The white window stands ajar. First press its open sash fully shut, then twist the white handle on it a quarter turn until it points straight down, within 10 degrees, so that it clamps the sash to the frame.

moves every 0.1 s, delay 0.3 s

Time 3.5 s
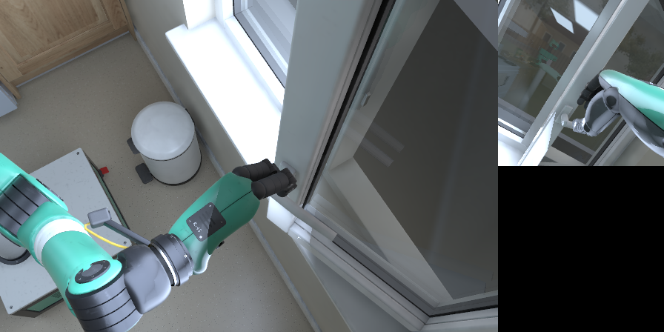C571 R507683302548580535566441546035t522528653i529584655m506582655

Rt499505500i500493500m500495500
Rt500505500i500493500m500495500
Rt500505500i500493500m500495500
R500500501t500505500i500493500m500495500
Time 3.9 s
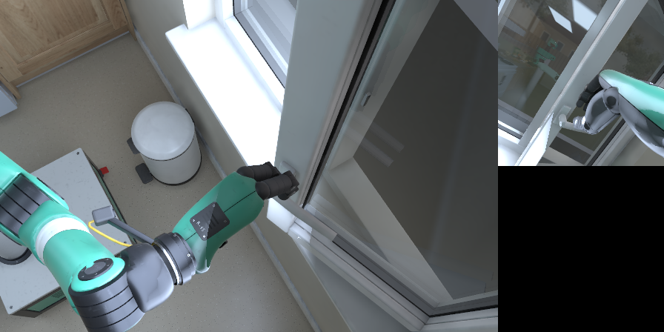C571 R508683302549580534566440545023t521533653i529576655m506576655

R504500506t500505500i500493499m500495500
R509500514t500505500m500495500
R512501518t500505500m500496500
R513501518t500505500
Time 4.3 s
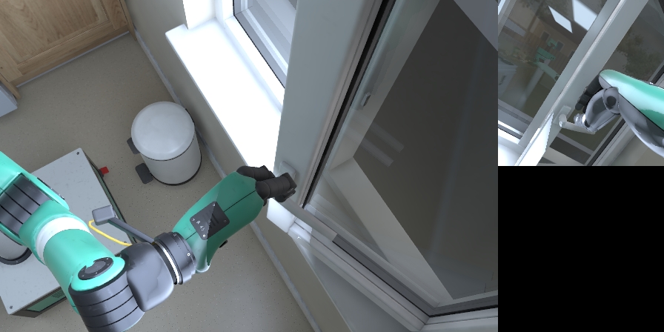C571 R508683302549580534566440545009t521539653i529568655m506569655

R515500521500502499500t500506500
R517500524500504499500t500506500
R521500527500505500500t500506500
R525500532500506500500t500504499i500499500m500501501
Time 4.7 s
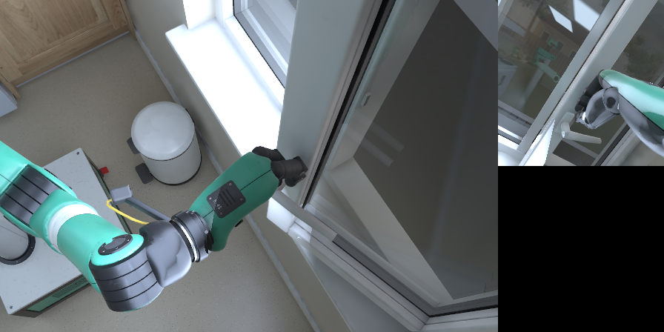C571 R514683310550580534566440545000t522545653i529564654m506565655

R527500532500507500500t500504498m500501500
R528500529500507500500t500502499
R527500526500506500500t500504499i500497499
R525500523500506499500
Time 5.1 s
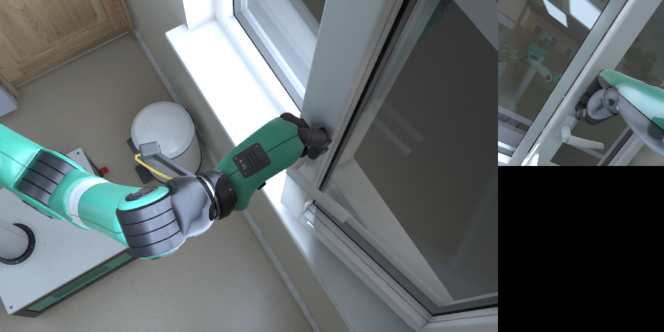C571 R524683321552580530570440539000t521549654i529565655m506563654

R522500519500505499500
R519500515500504500500
R515500512500503500500
R512500509499502499500
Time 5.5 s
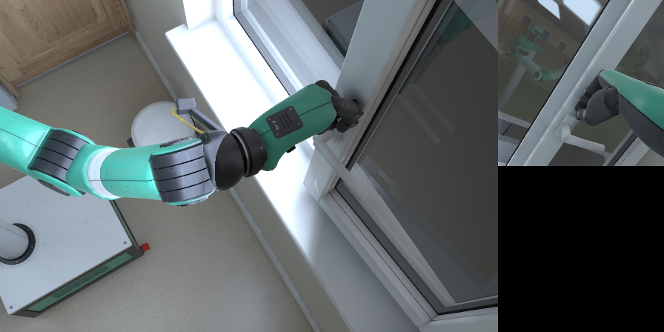C571 R535683332555580525573440532000t521549653i530564655m506563653

R510500506499502499500
R507500505
R505500504
Rt500503499i500498499
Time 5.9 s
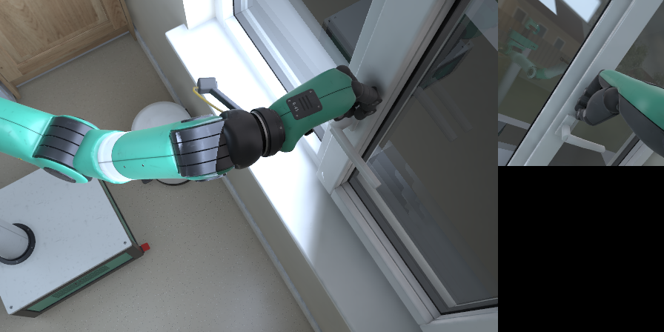C571 R542683336556580522574440530000t521549653i530564655m506563653

hold
R503501503500499501500
hold
hold
